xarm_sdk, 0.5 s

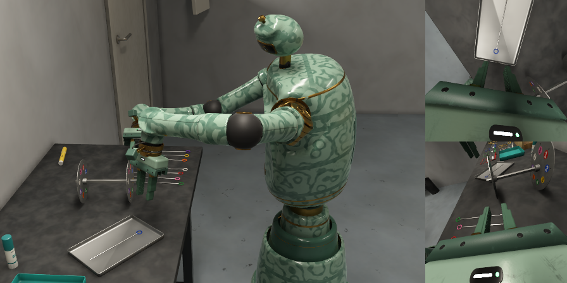R 604 91 78, -7 94 -33, 100 7 0, 24. L 510 403 124, 16 19 -97, 77 -64 0, 34. Camera 213 1613 885, 7 -90 -44, -100 -8 -2
right.set_servo_cartesian([604.3, 90.7, 77.6, 179.6, -70.9, 94.7])
right.set_gripper_position(187)
left.set_servo_cartesian([510.4, 403.4, 124.2, -179.9, -14.6, 49.9])
left.set_gripper_position(264)

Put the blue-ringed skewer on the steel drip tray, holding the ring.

finish()
